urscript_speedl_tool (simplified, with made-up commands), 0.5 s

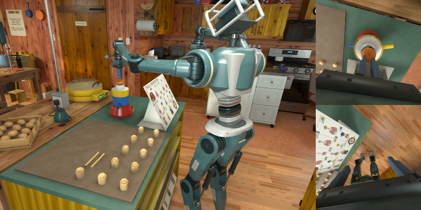R 289 191 1390, 0 100 0, 83 0 56, 110. L -247 294 1272, 0 100 0, 29 0 96, 12. Base. Camera 566, 1 36 93, 100 -3 0

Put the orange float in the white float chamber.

right: speedl(in_tool([0.000, 0.000, 0.000, 0.00, 0.00, 0.00]), a=5)
right: rq_move(0)
left: speedl(in_tool([0.000, 0.000, 0.056, 0.00, 0.00, 0.00]), a=5)
left: rq_move(233)
set_base([0.000, 0.000, 0.000])
